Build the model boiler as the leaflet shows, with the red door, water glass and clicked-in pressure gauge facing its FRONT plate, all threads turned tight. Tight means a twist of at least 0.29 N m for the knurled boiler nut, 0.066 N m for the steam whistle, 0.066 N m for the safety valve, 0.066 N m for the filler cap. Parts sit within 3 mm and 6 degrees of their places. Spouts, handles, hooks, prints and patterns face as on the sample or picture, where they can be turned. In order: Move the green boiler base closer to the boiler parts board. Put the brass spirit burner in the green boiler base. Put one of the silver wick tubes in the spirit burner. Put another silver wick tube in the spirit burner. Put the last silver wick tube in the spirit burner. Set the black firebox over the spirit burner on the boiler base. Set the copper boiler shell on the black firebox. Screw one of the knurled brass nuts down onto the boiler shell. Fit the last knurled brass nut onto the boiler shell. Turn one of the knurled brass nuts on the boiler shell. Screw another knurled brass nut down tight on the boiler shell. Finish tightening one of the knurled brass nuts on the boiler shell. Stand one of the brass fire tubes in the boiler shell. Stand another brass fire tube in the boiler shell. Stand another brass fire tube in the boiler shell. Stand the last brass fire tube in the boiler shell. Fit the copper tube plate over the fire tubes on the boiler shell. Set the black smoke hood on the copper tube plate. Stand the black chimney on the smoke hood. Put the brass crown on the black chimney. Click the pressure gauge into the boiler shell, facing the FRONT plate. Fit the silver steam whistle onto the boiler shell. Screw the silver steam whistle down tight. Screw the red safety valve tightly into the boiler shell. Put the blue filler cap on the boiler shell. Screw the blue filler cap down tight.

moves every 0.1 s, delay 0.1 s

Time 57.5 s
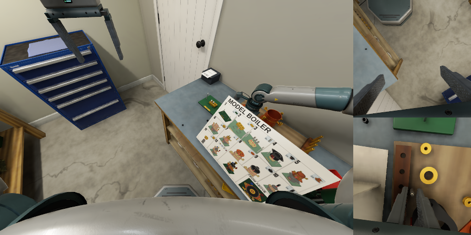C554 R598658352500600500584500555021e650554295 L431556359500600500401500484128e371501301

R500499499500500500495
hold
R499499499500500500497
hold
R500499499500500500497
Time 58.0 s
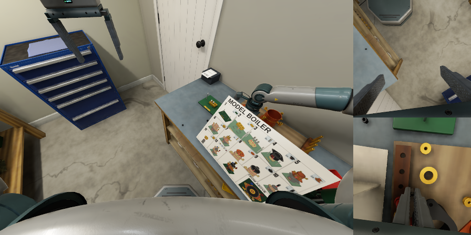C554 R598658352500600500584500555009e650554295 L431556359500600500401500484128e371501301

R500499499
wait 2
R499490499
R499479499
R500462499e505484494
R500450499e505478492
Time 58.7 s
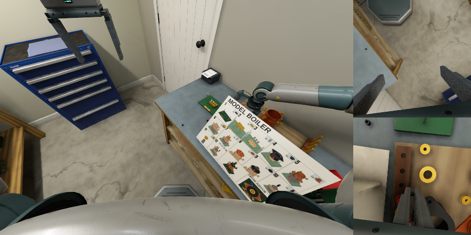C554 R598653351500600500584500555008e651553294 L431556359500600500401500484128e371501300

R500441499e505476492
R499439499500500500500e504476492
R497446503
R494457508
R489472516499499500500
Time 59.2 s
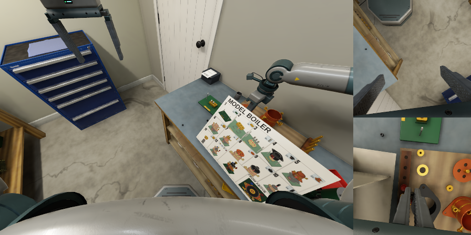C554 R598628352500600501584500555008e653542290 L431556359500600500401500484128e371501301

R483486524499498500500
R476495535500497500500
R470499544500497500500
R467502550501497500500
R466505551501497500500e457500547
